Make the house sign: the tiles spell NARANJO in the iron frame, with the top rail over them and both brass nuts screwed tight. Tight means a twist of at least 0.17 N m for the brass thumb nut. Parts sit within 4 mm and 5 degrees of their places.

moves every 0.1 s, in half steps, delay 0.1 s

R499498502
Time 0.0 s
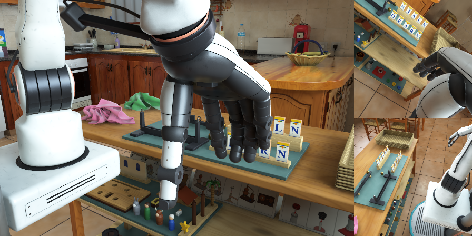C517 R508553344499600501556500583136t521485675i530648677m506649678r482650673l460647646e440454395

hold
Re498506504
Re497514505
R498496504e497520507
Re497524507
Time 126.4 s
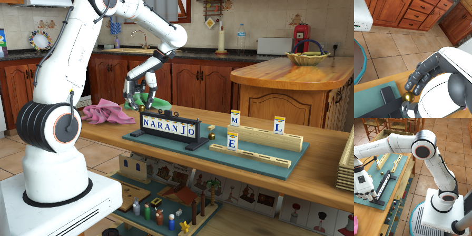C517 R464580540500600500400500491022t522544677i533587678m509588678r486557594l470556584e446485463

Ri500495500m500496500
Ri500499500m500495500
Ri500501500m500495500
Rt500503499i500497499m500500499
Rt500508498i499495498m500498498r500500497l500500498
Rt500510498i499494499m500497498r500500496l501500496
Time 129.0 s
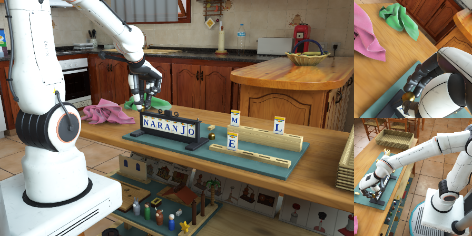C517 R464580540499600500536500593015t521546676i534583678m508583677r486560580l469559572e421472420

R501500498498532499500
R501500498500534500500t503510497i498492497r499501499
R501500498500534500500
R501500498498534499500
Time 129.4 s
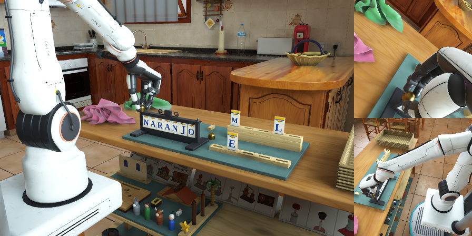C517 R464580540499600501555500583015t521546676i534583678m508583677r486560580l469559572e421472419

R501500498498534499500
R499500497498540499500
R499498497500558500500
R501498498500574500500
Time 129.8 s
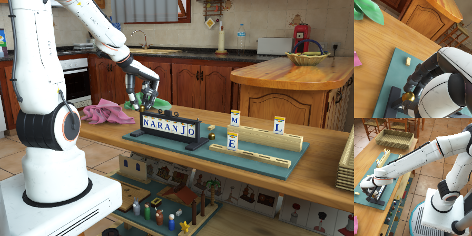C517 R464580540500600500576500565015t522546676i534583678m508583677r485561579l469559572e422472422

R501500498497584501500
R501500498497592501500
R501500498497598501500
R501498498496606503500m501498499
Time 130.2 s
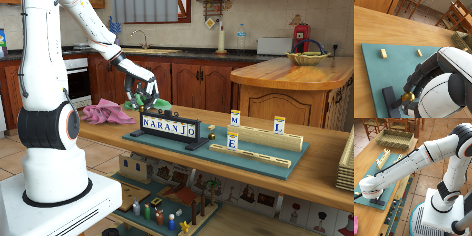C517 R465580540500600502600500509016t522546676i534583678m508582677r485561579l469559572e423473436

R501500498496610503500
R501500498496610503500
R501498498498610504500
R501500498498610504500
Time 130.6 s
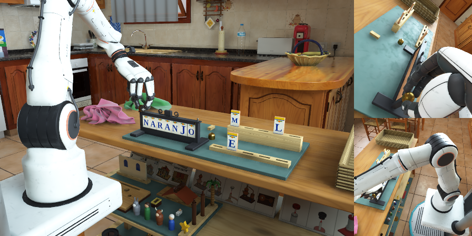C517 R465580540501600501575500433016t522545676i534582678m509583677r485561579l469559572e426480460

R501500498497612505500
R501498498499608506500
R501498498502608505500
R501498498503608504500
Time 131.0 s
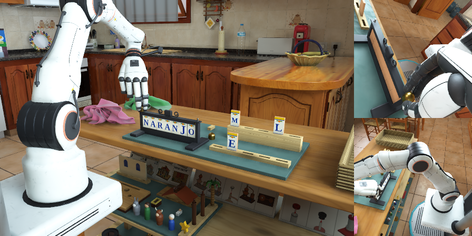C517 R464580540501600500501500400016t521545676i534582678m509583677r485561579l469559572e434490475

R501498498503604504500
R503498499502600505500
R503498499504594506500
R501498498505560504500
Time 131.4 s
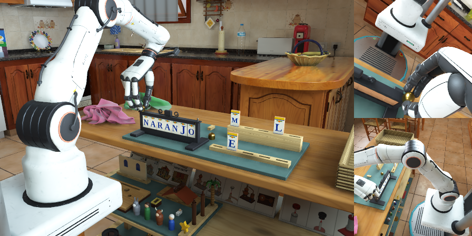C517 R464580540501600498429500429016t521546676i534582678m509583677r485561579l469559572e444492475

R502496496
hold
R501498498
Rt503509498i498494498
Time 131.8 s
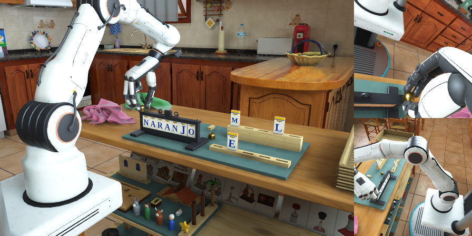C517 R464580540500600499413499450016t521546676i534582678m509583677r485561579l469559572e446490471

Rt501503500i499498500m500499500
Rt500499500i500501500m500501500
Rt500499500m500501500
R501498498500494500500t500498500i500501500m500502500
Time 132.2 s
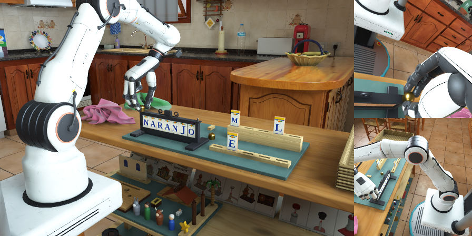C517 R464580540500600500413500450018t521545676i534583678m509584678r485561579l469559572e446490471

R501498498500464500500t500498500i500502500m500502500
R501500498501428498500t500495500i500506500m500506500r500499501l500499501
R498500499501406498500t501493500i500511500m500510500r500498506l501498505
R496498498499396497500t501496500m500508500r500498505l501498504
